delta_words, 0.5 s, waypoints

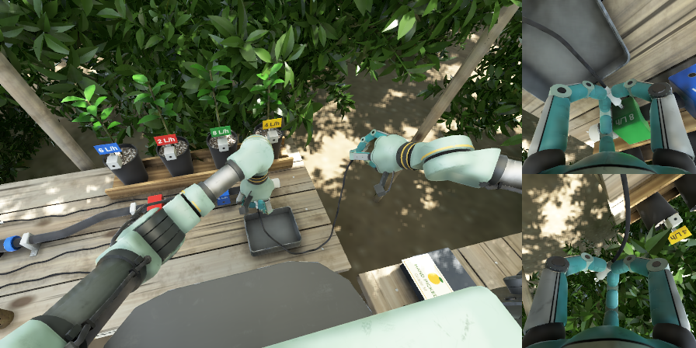R 271 476 462, -30 64 71, -61 -70 37, 6, tips 0 -13 132, 8 7 131, -4 9 132. L -12 644 388, 0 100 0, -99 0 -14, 6, tips 0 12 132, 8 -8 132, -4 -9 132. Base. Camera 684, 0 78 63, 100 0 0

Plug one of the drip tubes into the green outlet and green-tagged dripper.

R near 1 close 6t500516489i483487484m515485483 L left 2 away 12 tipaway 0 open 8t500478483i476516473m520519473 B500500500
